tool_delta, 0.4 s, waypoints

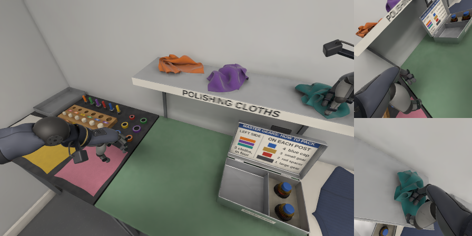R 453 291 359, -3 100 -3, 62 4 78, 30, tips 15 25 124, 25 72 126, 6 69 125, -10 40 66, -21 39 60. L -224 479 322, 1 100 0, -70 1 -71, 46, tips 15 -16 124, 23 -77 126, 6 -78 125, -10 -40 66, -22 -40 59. Head 0 43. Camera 721, 0 68 73, 100 0 0

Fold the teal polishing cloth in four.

R501497495494500500499t500500500i499498499m500501501l500500500 L500500500500500500499t500500500i500500500m500500500r500500500l500500499
